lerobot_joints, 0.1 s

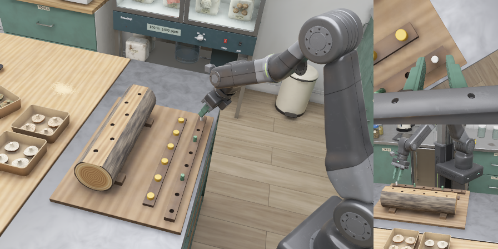R joints 89 41 84 8 30 -15, 17 -605 74, 7 -43 -90, -99 -16 0, 30. Torso joints 451. Camera 773 69 838, -54 -55 -64, -76 65 9
{"j1.pos": 89.3, "j2.pos": 40.8, "j3.pos": 83.7, "j4.pos": 7.8, "j5.pos": 30.3, "j6.pos": -14.6, "grip.pos": 28, "t1.pos": 450.8}

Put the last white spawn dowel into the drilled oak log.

{"j1.pos": 89.3, "j2.pos": 40.8, "j3.pos": 83.6, "j4.pos": 7.7, "j5.pos": 30.4, "j6.pos": -14.4, "grip.pos": 28, "t1.pos": 450.8}
